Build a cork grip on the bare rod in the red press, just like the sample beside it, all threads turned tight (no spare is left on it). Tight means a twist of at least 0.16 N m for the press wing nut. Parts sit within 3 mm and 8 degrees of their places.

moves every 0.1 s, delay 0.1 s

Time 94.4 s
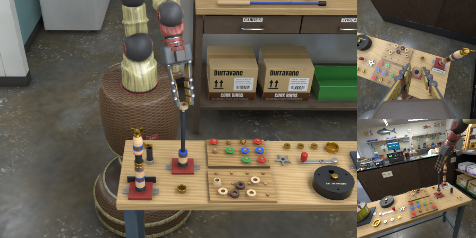C535 R504711573516590459406500465030e459623697

R499511501
R499509501
R499509500
R499511501
R499516501
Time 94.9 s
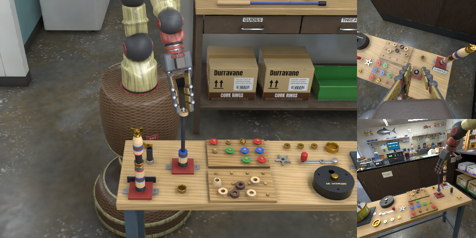C535 R505718573516590459406500465030e460624696

R499521500
R499527500
R499529500
R499530501
R498531501
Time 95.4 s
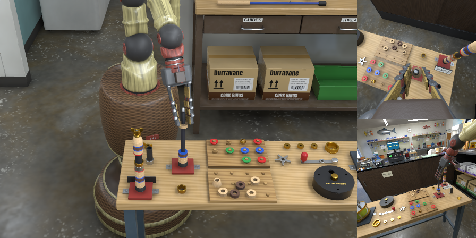C535 R505733573516590459406500465030e461626691

R499530501
R499530501
R499529501
R499528501
R499523500
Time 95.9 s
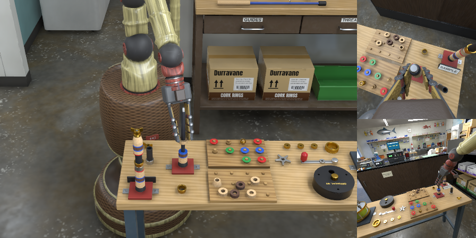C535 R505750573516590459406500465030e464629683

R499519500
R499513501
R499508501
R499503501
hold
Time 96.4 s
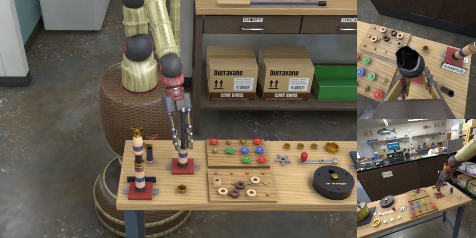C535 R505757573516590458406500465030e465631680

hold
hold
R499499500500500500514
hold
hold
hold
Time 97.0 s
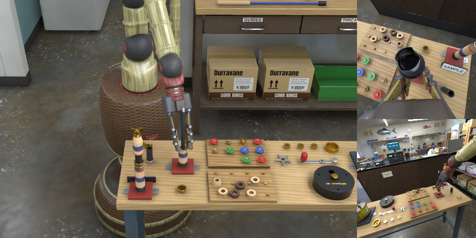C535 R505757573516590458406500465030e465631680

hold
hold
hold
hold
R497498506
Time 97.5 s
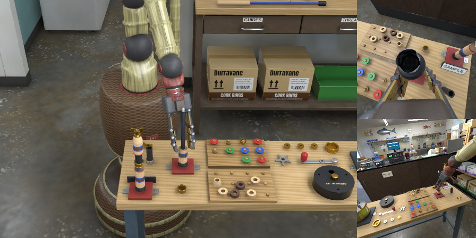C535 R505757573516590458406500465044e465631680

R495498514
R496497524
R500496531
R510498531
R523500524500499500500
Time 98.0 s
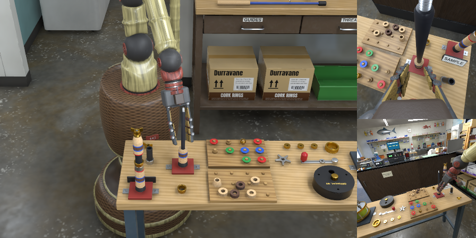C535 R505756585516589458406500465044e463629689

R533502512501498500500
R537503500
R539504487501498500500
R540505476500497499500
R539505467500497499500
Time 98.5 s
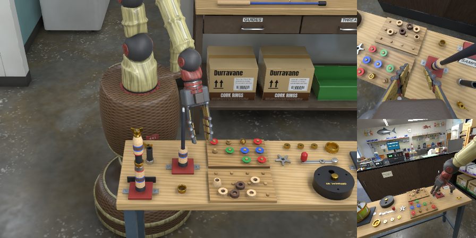C535 R525759583516590459408499462044e471632681

R537505462500497499500
R534505458499497499500
R532504457499497499500
R531504456499497499500
R530504455499497499500
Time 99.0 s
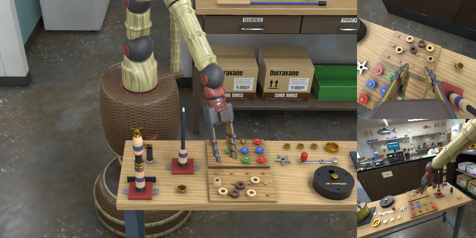C535 R545763561518590461410500457044e485641661

R529504456499497499500
R526503459
R521502465499498499500
R516501472
R511500479499499499500
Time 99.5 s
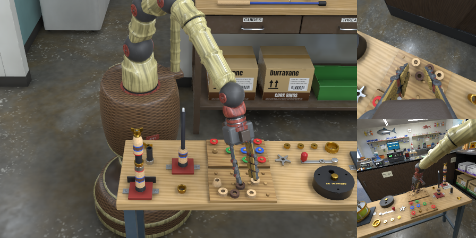C535 R559766541520590462411500454044e495653645

R507499485
R504499491
R502498494
R501498497
hold
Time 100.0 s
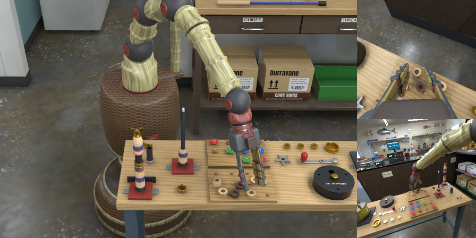C535 R562766535520590461412500453044e497656642

hold
hold
R498503501
R498509501
R498513501
R499512501
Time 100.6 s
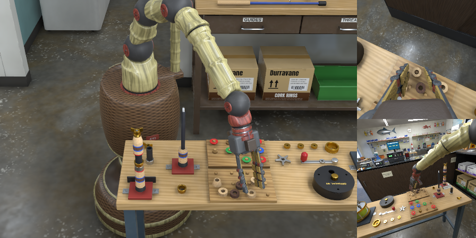C535 R562770535521590461412500453044e498657641

R499508501
R499504501
hold
hold
hold
R499498501500499500479
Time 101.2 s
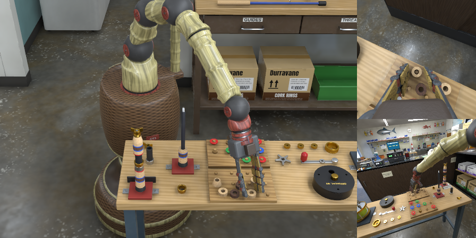C535 R562773535521590461412500453044e498659640

hold
R498498501500500500500
hold
hold
R499498500
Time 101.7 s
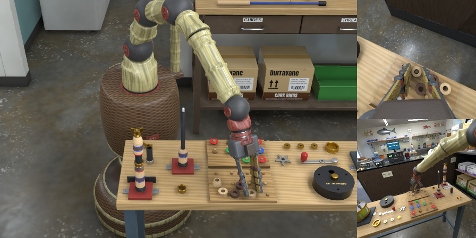C535 R562773536521590461412500453031e498659640

hold
hold
hold
R499498501500500500490
hold
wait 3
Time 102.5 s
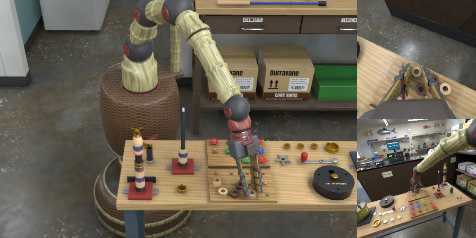C535 R562773535521590461412500453031e498659640

hold
hold
R497489501
R494479502
R488467503
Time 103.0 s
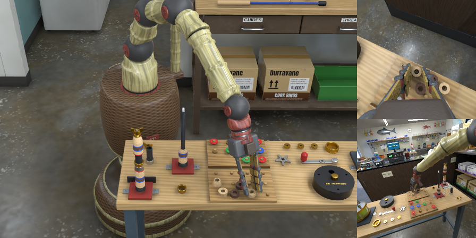C535 R561770536521590461412500453031e497657641

R481460505500501500500
R474455506500502500500
R469454507500502500500
R466455508501502500500
R465456508501503500500
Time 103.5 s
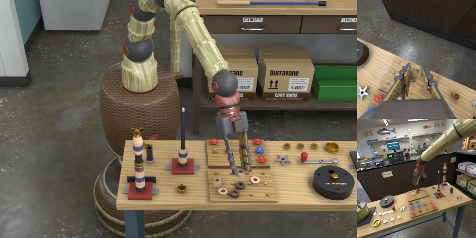C535 R547747539520589460411500455031e486644651

R464457509
R462458509500503501500
R462458510500503501500
R462459512500503500500
R462461516501503500500
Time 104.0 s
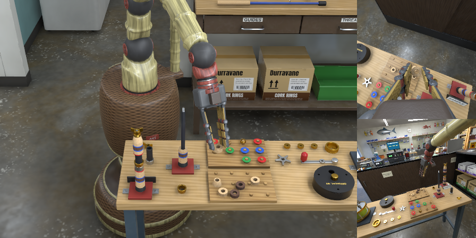C535 R528725543518589459409500460031e474633664

R462463520
R463466526501502501500
R466470532500503501500
R472477537
R477484539501502500500
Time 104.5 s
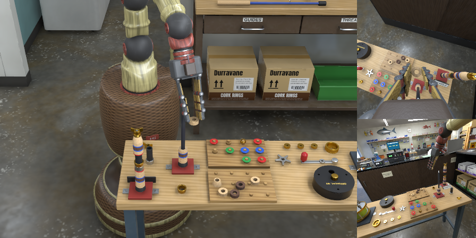C535 R510709558517589458407500463031e464625684

R484492534
R490497527
R495500520501501501500
R497500514
R498500510
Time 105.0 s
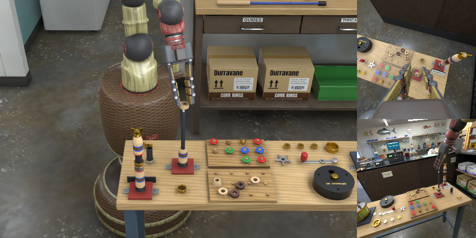C535 R505707571515590458406500465031e459623697

R498499506
hold
R498499502
hold
hold
R499504501
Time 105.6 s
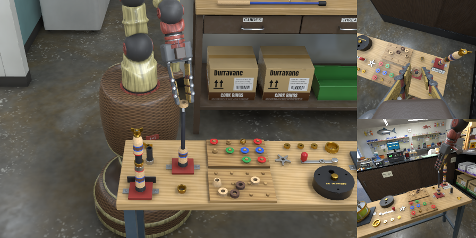C535 R504707573515590459406500465031e459623698

R499510502
R499513501
R498512501
R498510501
R499509501
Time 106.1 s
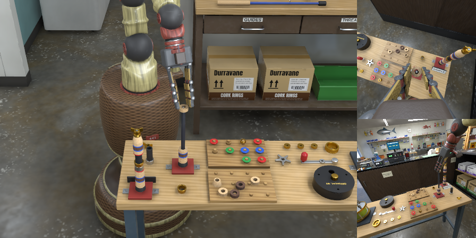C535 R504714573515590459406500465031e459624697

R499510501
R499515500
R499520500
R499525500
R499529501
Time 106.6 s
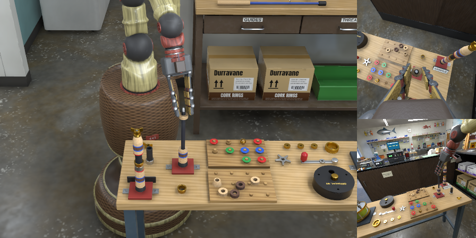C535 R505722573515590459406500465031e460625694

R499532501
R499532501
R499532501
R499531501
R499530501
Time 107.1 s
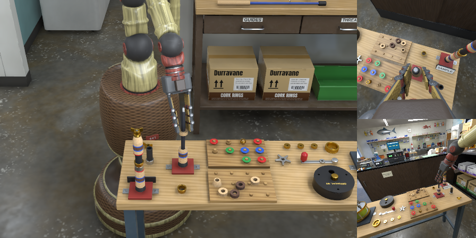C535 R505740573515590459406500465030e463628687

R498526500
R498521501
R499514501
R499509501
R499504501
